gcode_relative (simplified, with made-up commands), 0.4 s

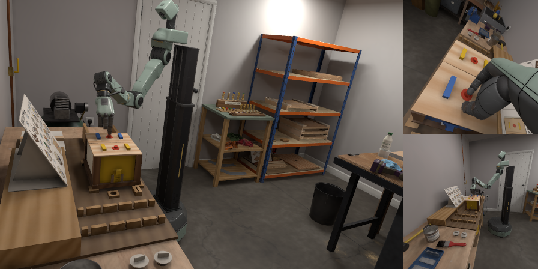R 554 501 209, -10 -3 -100, 26 97 -5, 9, tips 19 35 149, 21 74 149, 8 53 90, -13 48 80. Base. Camera 977 1868 679, -56 -78 -29, -83 54 15

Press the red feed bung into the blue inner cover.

G91 G1 X-0.2 Y0.3 Z16.0 A0.0 B0.0 C0.0 S10.8
M100 (index) 0.0 1.1 -0.4
